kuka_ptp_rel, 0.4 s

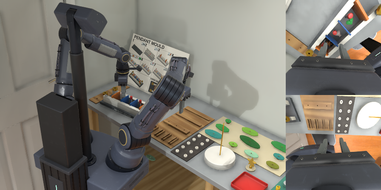R joints -63 -13 -48 115 -29 80 27, 313 -259 214, 0 0 -100, -9 -100 0, 40. L joints -13 31 0 100 -23 57 -30, 460 143 93, 0 0 -100, -84 -54 1, 40. Torso joints 476. Camera -1077 -991 1236, 71 47 -52, 55 -84 0

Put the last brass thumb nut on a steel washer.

L: PTP_REL {A1 9.90, A2 -0.23, A3 -4.79, A4 -5.78, A5 2.42, A6 0.57, A7 -2.56}
